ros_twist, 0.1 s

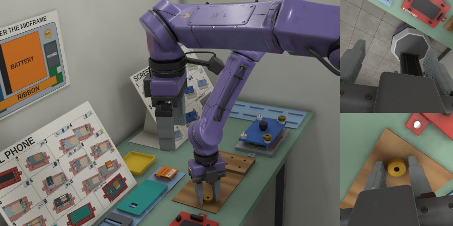R 506 -23 21, 0 1 -100, 90 44 0, 38. L 518 277 394, 0 0 -100, 0 -100 0, 94. Base. Camera 328 1031 803, 22 -88 -43, -97 -21 -7

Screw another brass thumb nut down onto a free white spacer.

right_twist: {linear: {x: 0.000, y: 0.001, z: -0.003}, angular: {x: -0.06, y: -0.06, z: 0.00}}
right_gripper: {position: 0.000}
left_twist: {linear: {x: 0.000, y: 0.000, z: 0.000}, angular: {x: 0.00, y: 0.00, z: 0.00}}
left_gripper: {position: 0.094}
cmd_vel: {linear: {x: 0.000, y: 0.000}, angular: {z: 0.00}}
